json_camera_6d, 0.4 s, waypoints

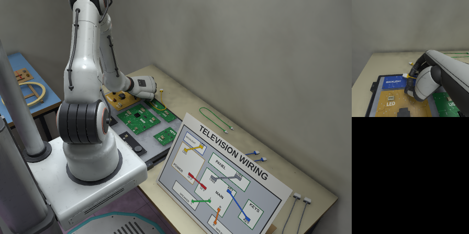R -164 -120 1526, -15 29 94, 96 -20 21, 0, tips 25 52 153, 26 79 156, 9 63 90, -14 60 80, -31 59 73. Base. Camera 967, 0 -74 -67
{"arm": {"position": [-0.164, -0.120, 1.526], "rotation": [-0.253, -0.934, 0.252, 0.956, -0.202, 0.211], "gripper": 0.000, "thumb": [0.025, 0.052, 0.153], "index": [0.026, 0.079, 0.156], "middle": [0.009, 0.063, 0.090], "ring": [-0.014, 0.060, 0.080], "little": [-0.031, 0.059, 0.073]}, "base": [0.000, 0.000, 0.000]}

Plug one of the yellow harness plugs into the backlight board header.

{"arm": {"position": [-0.170, -0.124, 1.532], "rotation": [-0.246, -0.935, 0.256, 0.960, -0.199, 0.197], "gripper": 0.000, "thumb": [0.025, 0.059, 0.151], "index": [0.028, 0.072, 0.153], "middle": [0.009, 0.063, 0.090], "ring": [-0.015, 0.062, 0.079], "little": [-0.031, 0.059, 0.073]}, "base": [0.000, 0.000, 0.000]}
